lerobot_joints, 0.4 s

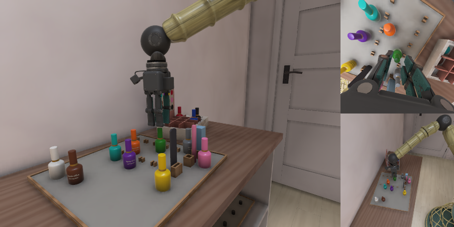R joints 145 42 22 104 -54 -63 29, 720 -378 119, 0 0 -100, 0 -100 0, 31. Torso joints 479. Camera 433 110 256, 44 -87 -21, -90 -44 -3
{"j1.pos": 145.4, "j2.pos": 42.0, "j3.pos": 21.5, "j4.pos": 103.7, "j5.pos": -54.4, "j6.pos": -62.5, "j7.pos": 28.9, "grip.pos": 28, "t1.pos": 479.1}

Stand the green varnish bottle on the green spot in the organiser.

{"j1.pos": 144.7, "j2.pos": 41.9, "j3.pos": 21.1, "j4.pos": 104.1, "j5.pos": -54.9, "j6.pos": -61.3, "j7.pos": 29.1, "grip.pos": 28, "t1.pos": 479.1}
